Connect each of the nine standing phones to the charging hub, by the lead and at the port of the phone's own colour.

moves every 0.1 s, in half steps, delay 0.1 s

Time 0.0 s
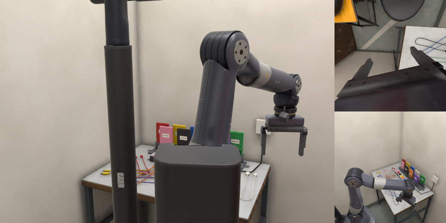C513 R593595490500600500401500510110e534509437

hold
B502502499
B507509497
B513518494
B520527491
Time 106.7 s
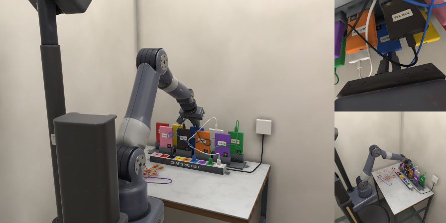C513 R535606626529575560410500543012e486520526

R499502498
R500496500
hold
hold
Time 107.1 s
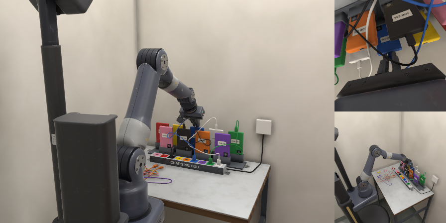C513 R535606626528577558410500543012e486521526

R501496497
hold
R501496497502500499510
R499496498502500499508
hold
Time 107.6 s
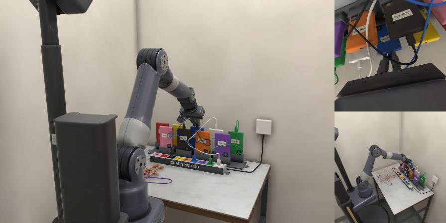C513 R535606626528576558410500543020e486520526

hold
R500498496500500500503
R495486487
R490472476
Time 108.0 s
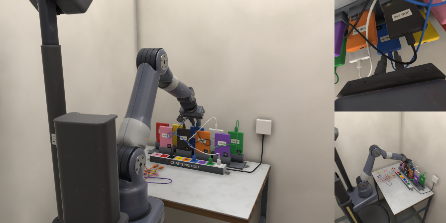C513 R534605625528576558410500543023e485520525

R482456462502500499500
R476448449503502501500
R464456431503506505500
R454472416503510514500
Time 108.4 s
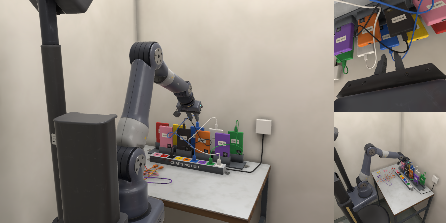C513 R529595615528576559411498545023e479513513

R449486407503516523500
R449496407503524532500
R447502408504530538500
R447506411503532541500
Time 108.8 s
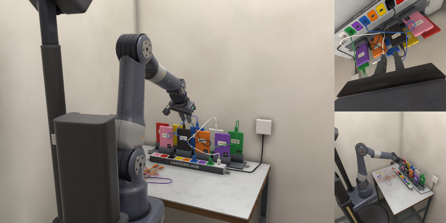C513 R518594594521579557422478559023e471507495

R445510416504532543500
R442514424503534546500
R437522436502532546500
R431530450500528547500
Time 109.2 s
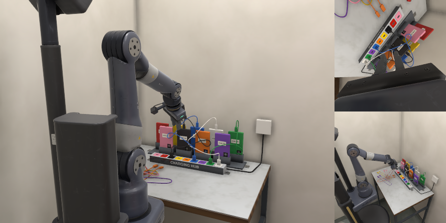C513 R505597578508582556450454574023e464506482

R428540470494526548500
R428544488489524548500
R426548496487522549500
R425548494486520550500
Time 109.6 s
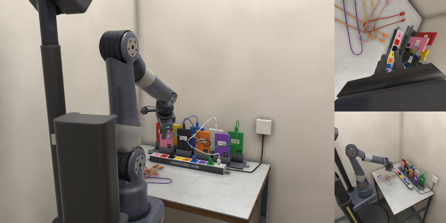C513 R488607574487585551484447583023e465506484

R425546485482520548500
R423544473479522547500
R420540458478522545500
R420538447477522542500
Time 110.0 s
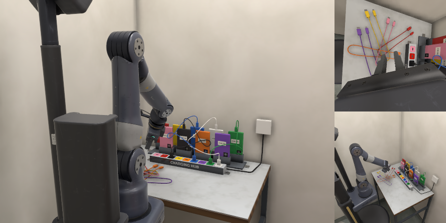C513 R471616568464583543515460590023e468507491

R419540441473520539500
R425542442473512534500
R437554454470502525500
R453562470472492515500
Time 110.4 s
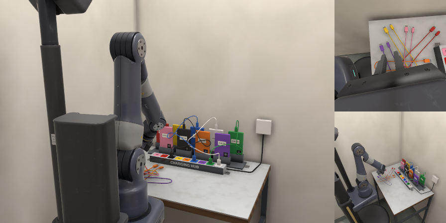C513 R455627556448580529531486594023e470508499

R473552487478492509500
R489536497485494506500
R497520499
R500508500498500501500
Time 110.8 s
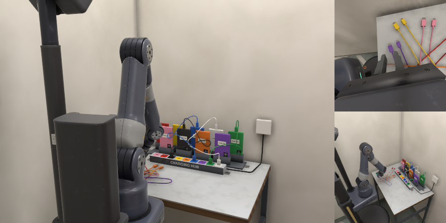C513 R451636555443580517527499596023e474512512

hold
R502500499
hold
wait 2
R490514503501494502500
